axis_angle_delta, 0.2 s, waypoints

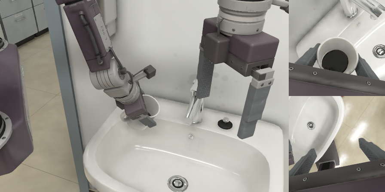R 473 -308 1139, 0 0 -100, 0 -100 0, 110. L 477 22 908, 53 34 -78, -10 -89 -45, 79. Camera 197 -613 1422, 33 77 -55, 92 -39 0

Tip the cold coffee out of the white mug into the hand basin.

right position: 0.0 0.0 0.0; rotation: -0.51 -0.86 0.04 0.1
left position: 0.2 -0.8 0.0; rotation: 0.63 0.26 -0.74 9.5; gripper: 6.9
